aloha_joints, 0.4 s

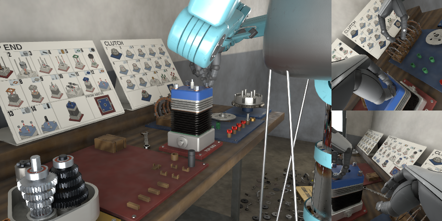R joints 50 4 -28 35 79 -71 -53, 515 -29 211, -32 39 -86, 52 84 19, 21, tips 15 29 125, 21 65 125, 4 65 125. L joints 23 18 -57 112 -5 -91 62, 392 64 201, 0 0 -100, -100 -7 0, 0, tips 15 -36 124, 17 -58 126, 7 -44 63. Torso joints 512. Base. Camera -312 704 340, 80 -55 -23, -57 -82 -1
[0.400, 0.311, -0.992, 1.950, -0.081, -1.582, 1.079, 0.00, 0.015, -0.036, 0.124, 0.017, -0.058, 0.126, 0.007, -0.044, 0.063, 0.868, 0.065, -0.485, 0.617, 1.381, -1.243, -0.931, 0.22, 0.015, 0.029, 0.125, 0.021, 0.065, 0.125, 0.004, 0.065, 0.125, 0.512, 0.000, 0.000, 0.000]

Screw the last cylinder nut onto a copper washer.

[0.594, 0.593, -1.089, 1.933, 0.566, -1.048, 0.359, 0.00, 0.017, -0.050, 0.119, 0.019, -0.042, 0.119, 0.007, -0.045, 0.063, 0.864, 0.068, -0.485, 0.627, 1.380, -1.244, -0.926, 0.22, 0.016, 0.029, 0.124, 0.021, 0.065, 0.125, 0.004, 0.065, 0.125, 0.512, 0.000, 0.000, 0.000]
